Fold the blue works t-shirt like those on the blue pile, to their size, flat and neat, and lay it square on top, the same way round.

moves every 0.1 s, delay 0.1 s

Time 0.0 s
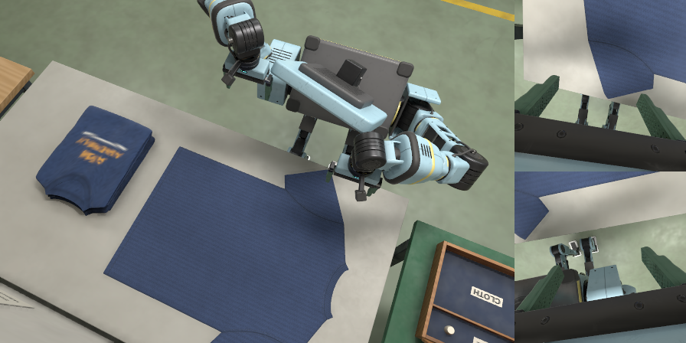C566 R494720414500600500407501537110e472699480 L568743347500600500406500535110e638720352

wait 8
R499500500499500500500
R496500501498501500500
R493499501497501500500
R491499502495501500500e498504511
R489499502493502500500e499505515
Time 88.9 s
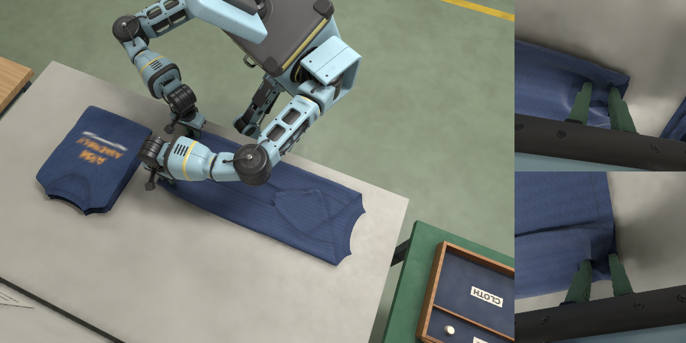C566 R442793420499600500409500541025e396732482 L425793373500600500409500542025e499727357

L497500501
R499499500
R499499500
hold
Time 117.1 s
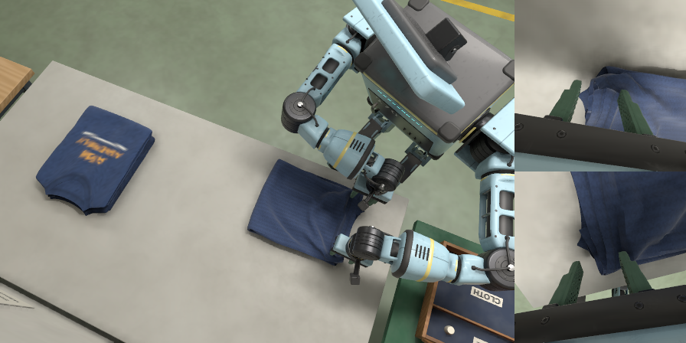C566 R587785353490599505410489541052e532724398 L568786305490599504410489541052e648724286

R497491502 L497490502
hold
hold
hold
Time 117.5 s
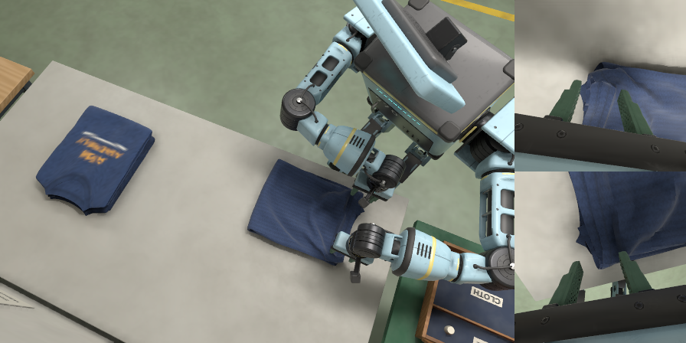C566 R586781354490599505410489541052e531722399 L567781306490599504410489541052e647723286

R500504501500500500503 L499505501500500500503
R500508503500500501505 L498509501500500500505
R500511504501500501500 L497511501
R500510503 L497510501501500501500
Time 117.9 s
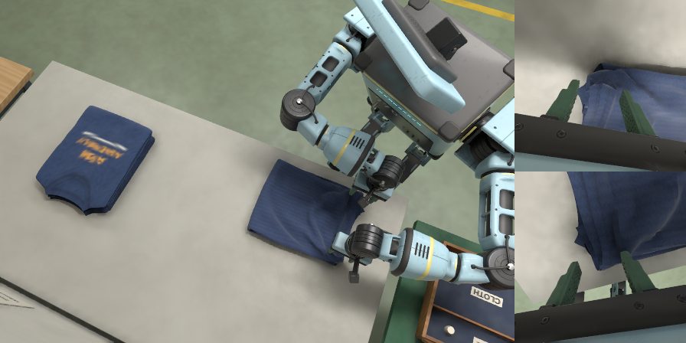C566 R586784354489599505410488541057e531723399 L567784306490599504410489541057e647724286

R500510502 L498509501
R500509501 L500508500
R500509500 L500508501
R500509500 L500509500
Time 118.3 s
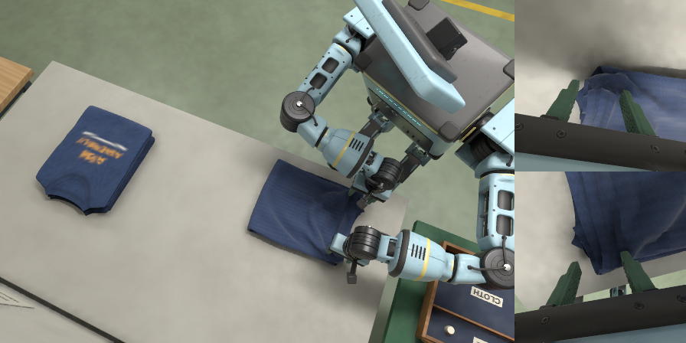C566 R586788355489599505410488541057e531725399 L566788306489599505410488541057e646726286

R500509500 L500509500
R500508500 L500508500
R500505500
hold
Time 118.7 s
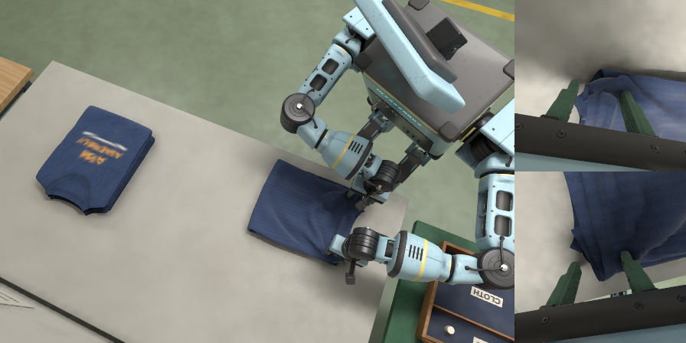C566 R586791355489599506410488541057e531727399 L566791306489599505410488541057e646727286

L500500500
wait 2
R500501500 L500502500
R500503500 L500503500
R500504500 L500504500
R500503500 L500504500
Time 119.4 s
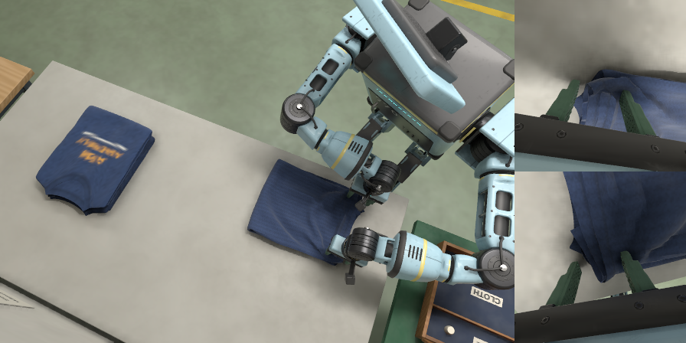C566 R586792355489599505410488541057e531728399 L566792306489599505410488541057e646728286

R499503500 L499504500
R499503501 L499504500
R499504501 L500504500
R500504500 L500504500
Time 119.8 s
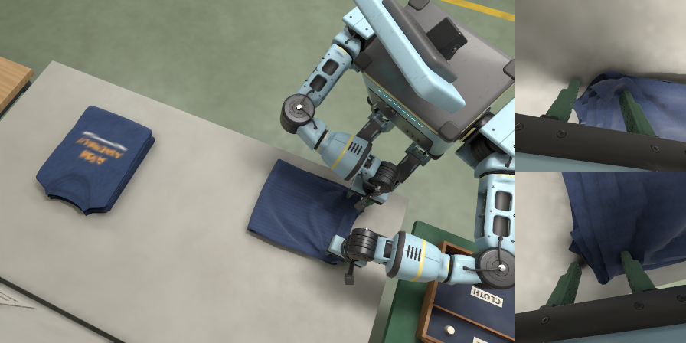C566 R586793355489599505410488541057e531729399 L566793306489599505410488541057e646729287

R500503500
hold
R499503500
L500504500
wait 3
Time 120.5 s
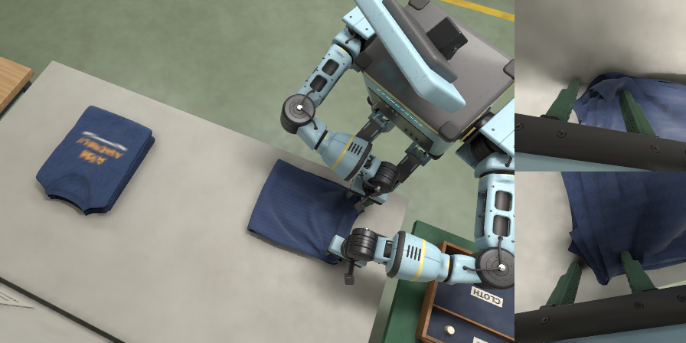C566 R586794355489599505410488541057e531729399 L566794306489599505410488541057e646729287

R500503500 L500503500
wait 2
R499503500500500500495 L500503500500500500495
R498503501 L499504501
R498503501500500500494 L498504501500500500492
R497503501 L497503501501500501500
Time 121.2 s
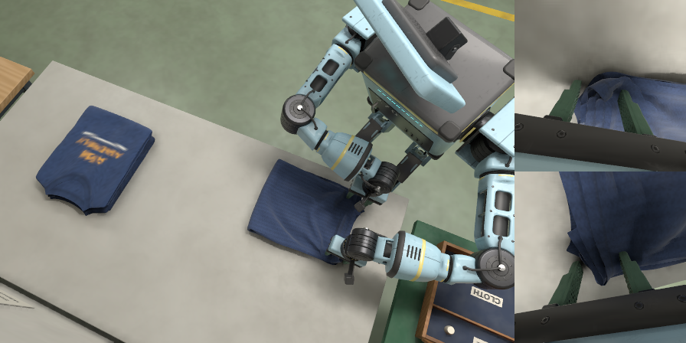C566 R586794355488599506410487541052e532729399 L565794307488599505410487541053e646729287

R497503501500500501490 L498504501501500501490
R496503501501500502490 L497504501501500501500
R497504501501500501497 L498504501501500501497
R497503501501500501500 L498504501501500501500
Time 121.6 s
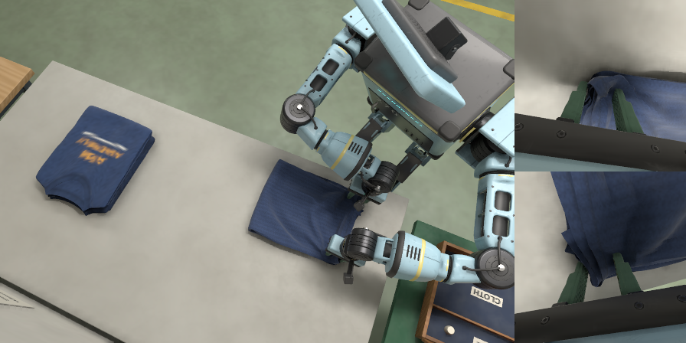C566 R584794356486599506410484541037e532728399 L564794307486599506410485541036e646729287

R497503502501500502494 L498503501501500501495
R496503502501500502500 L497503501501500502500
R497503501501500502495 L497504501501500502494
R497503501501500503500 L497504501501500502500
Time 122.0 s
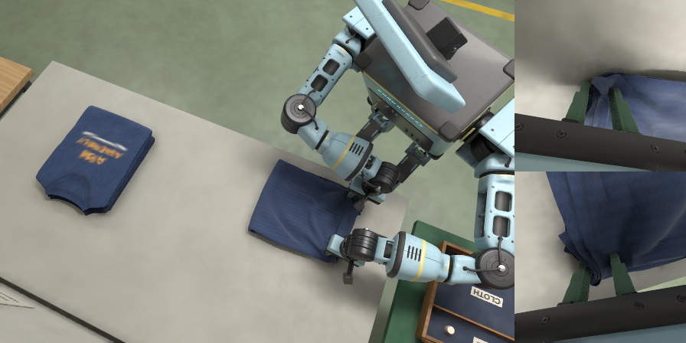C566 R583794356483598508410481541028e532728399 L563794308483598508411481541029e646730287

R497503501501500503500 L498504501501500502500
hold
hold
hold
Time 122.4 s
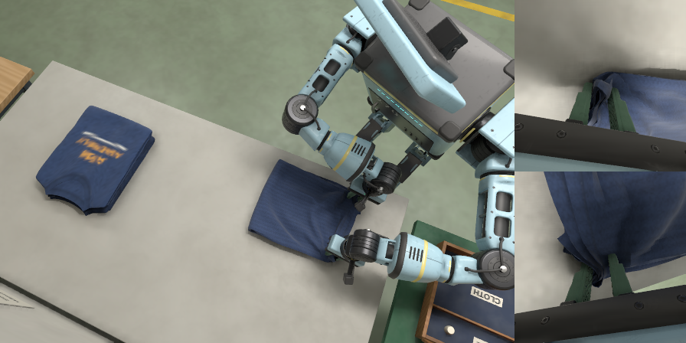C566 R583794357480598509411478540024e533727398 L562793308480597509411478541023e647730286

hold
hold
R498503501501500500493 L499503501501500500493
R497503501501500501500 L498504501
R496503501501500501493 L497504501500500501490
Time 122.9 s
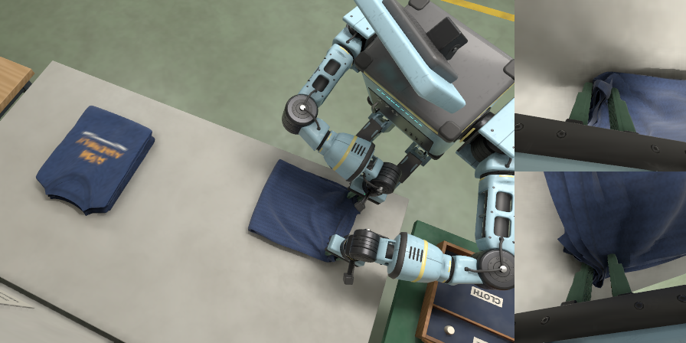C566 R582794357480597509411478540018e533727398 L562793308479597509411477541023e647730286

R496503501 L497503502500500501500
R495504502501501501495 L497504502501500500490
R495503502 L496504502501500500491
R497503501500500500500 L497504501500500500493
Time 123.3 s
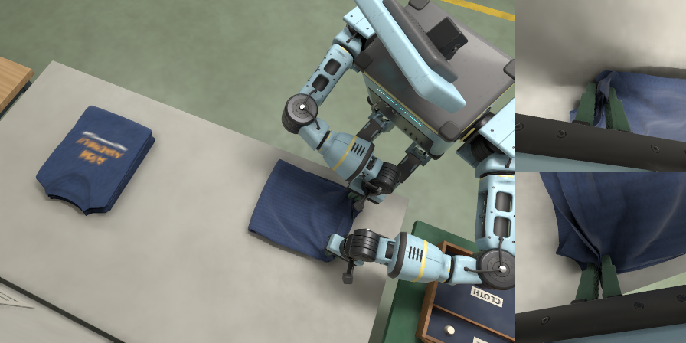C566 R581793357478597510412476540006e533727398 L561793309478597510412476540014e647731287

L499504500500500499495
R498503500
hold
L500503500
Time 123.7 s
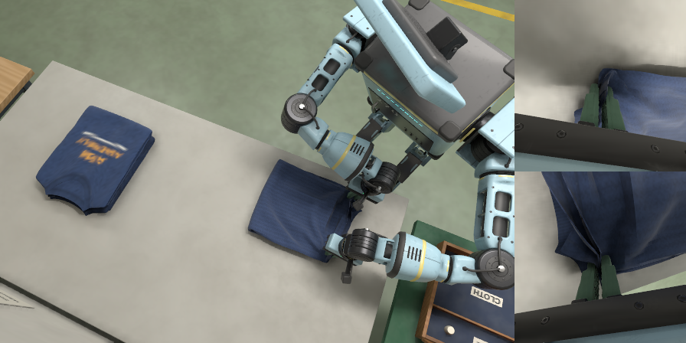C566 R581793358478597510412476540006e532727398 L560793309478597510412476540006e646731287

hold
L499504500
R499502500
hold
R498503500
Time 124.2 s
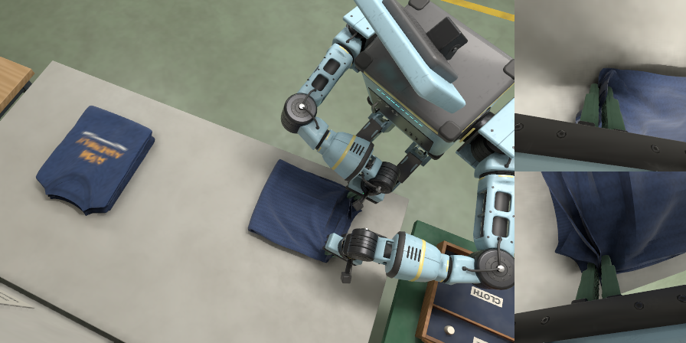C566 R581793358478597510412476540006e532727398 L560793309478597510412476540006e646731287

L500503499
R499503500
L500504499
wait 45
R499500500 L500500499
R499497500 L500496499
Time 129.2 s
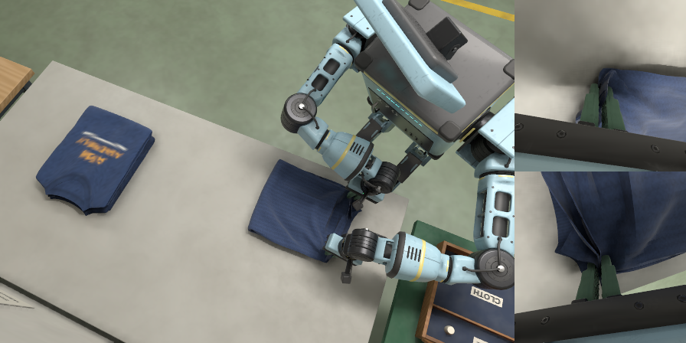C566 R581793358478597510412476540006e532727398 L560793309478597510412476540006e646731287

R499494499499500500500 L500493499499500499500
R499490499499500499500 L500489500498500498500
R499486500498500497500 L499486501498500497490
R499484501498500496500 L499484501498500496500
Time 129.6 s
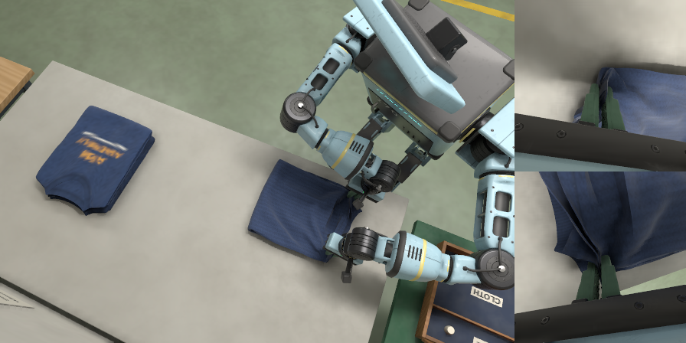C566 R580790358479597510412477541006e531725399 L560790309480597509411478541006e646729287

R499482501498500496500 L498482500498500496500
R499482500498500496500 L499482500498500496500
R499489500 L500489500499500497500
hold
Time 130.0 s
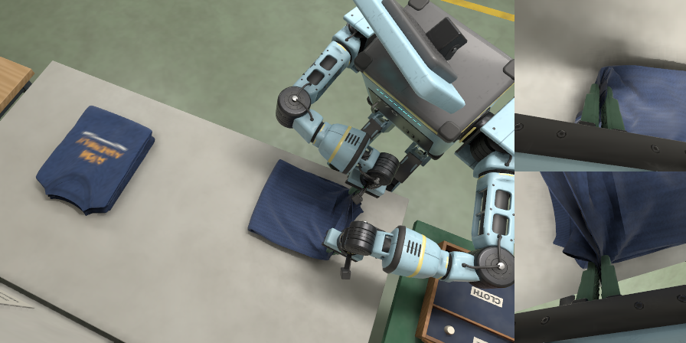C566 R580783358485599506410483541006e527722402 L560783309485599506410484541005e642725287

R500500500 L500500500
hold
hold
hold
R501507500
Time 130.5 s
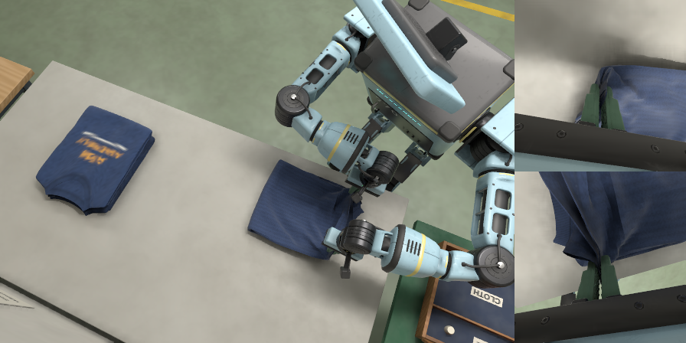C566 R580782358485599506410484541006e527722402 L559782309486599506410485541005e641725287

R501513500501500499500
R501515500
R500514500
R500512500
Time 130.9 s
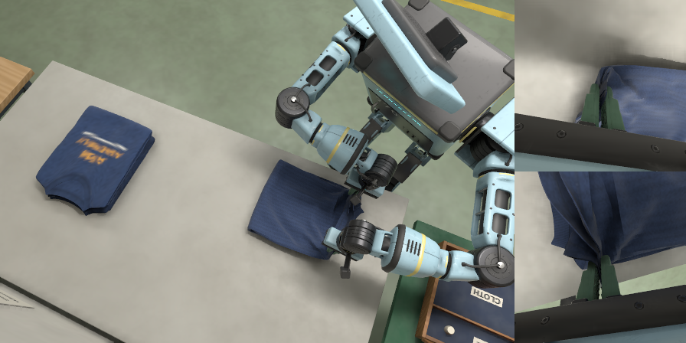C566 R580786358486599507410484541006e527725402 L559782309486599506410485541005e641725287

R500508500500500500511
R501504499
R503502498500500500522
R505501498
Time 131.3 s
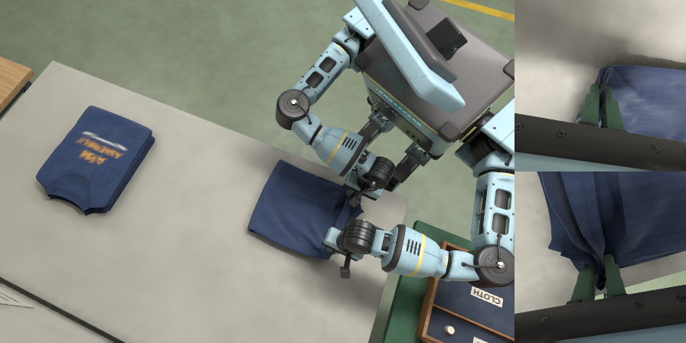C566 R580790358486599507410484541017e528727402 L559782309486599506410485541005e641725287

R506501498500500500513
R507501497
R507501497500500500513
R507501497
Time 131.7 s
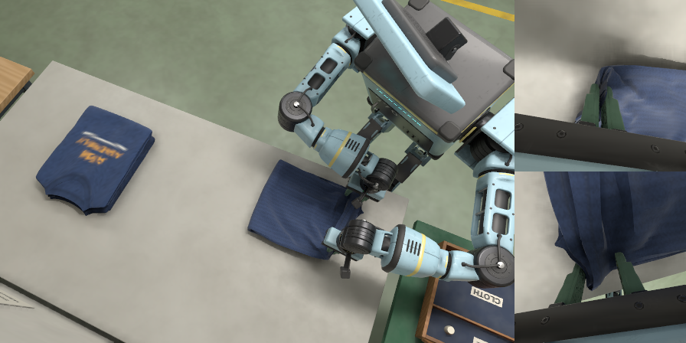C566 R583790357486599507410484541042e530727400 L559782309486599506410485541005e641725287

R506501497
R505503498
R503504499
R501503500
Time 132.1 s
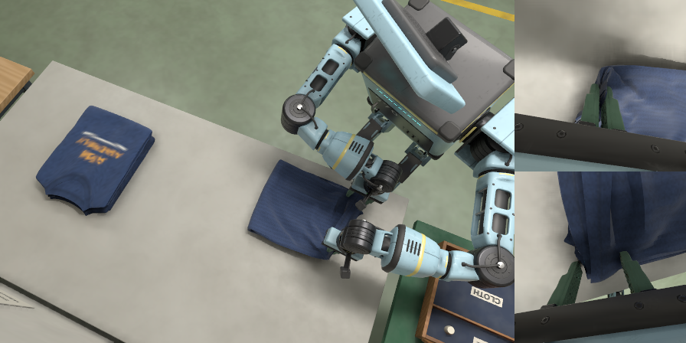C566 R585791356486599507410484541055e532728399 L560782309486599506410485541005e641725287

hold
R500501500
hold
hold
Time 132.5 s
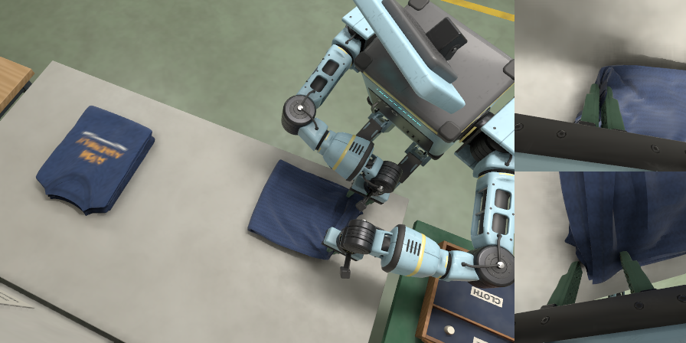C566 R585792355486599507410484541055e532729398 L559782309486599506410485541005e641725287

R500501500
R500502500
R500503500
R499503500
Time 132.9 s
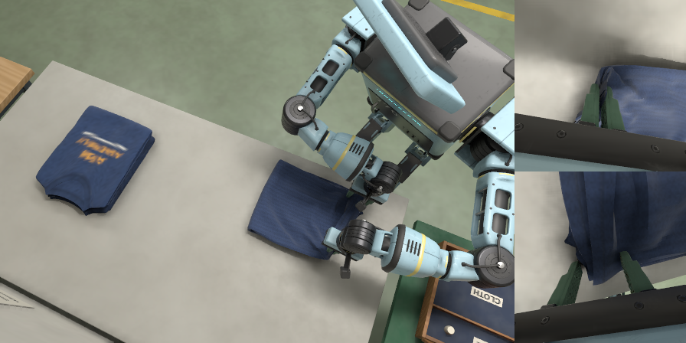C566 R585792355486599507410484541055e532729399 L559782309486599506410485541005e641725287

R499504500
R499504500499500500500
R500503500
R500503500
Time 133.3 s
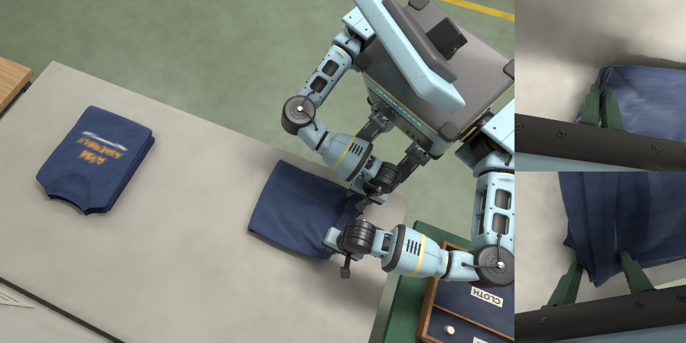C566 R585794356486599506410485541055e532730399 L560782309486599506410485541005e641725287

hold
hold
hold
R499503500
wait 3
R499503501501500500495
R498503501501500501500
R497503502501500502493
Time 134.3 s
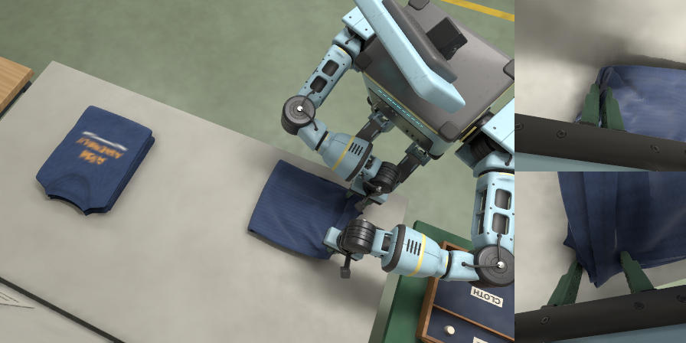C566 R585794356486599507410485541052e532730399 L560782309486599506410485541005e641725287

R496503502
R496503501501500502491
R496504502
R497503502501500502497
